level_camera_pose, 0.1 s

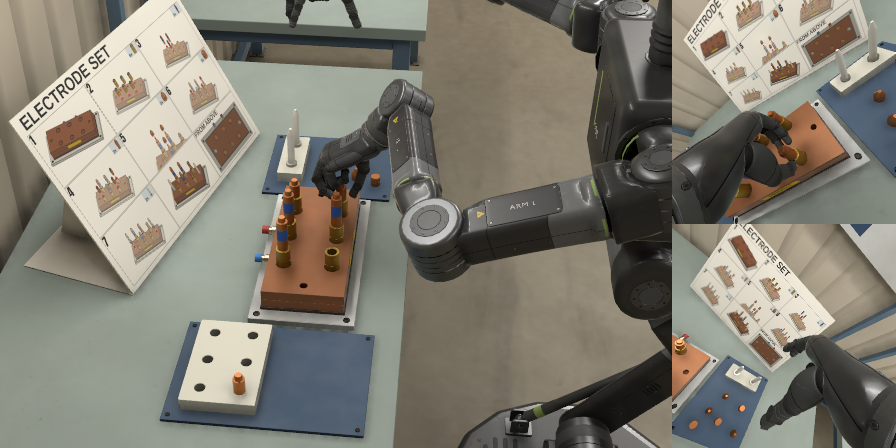R -20 871 1697, 0 100 0, -99 0 10, 96, tips 15 -12 123, 24 105 124, 6 106 125, -10 40 66, -22 39 59. L 13 1092 1475, -2 100 -1, 99 2 -11, 25, tips 15 -27 124, 24 -68 125, 6 -66 125, -10 -42 58, -21 -40 53. Base. Camera 1192, 0 62 78, 100 0 0
R495718674500600500401500510096t500500500i500500500m500500500r500500500l500500500 L503773619498600499599502489025t500500500i500500500m500500500r500500500l500500500 B500500500

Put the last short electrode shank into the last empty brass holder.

Rm499500500r500500501 L503772619498600499599502489026t500501500m500499500r500500504l500501503
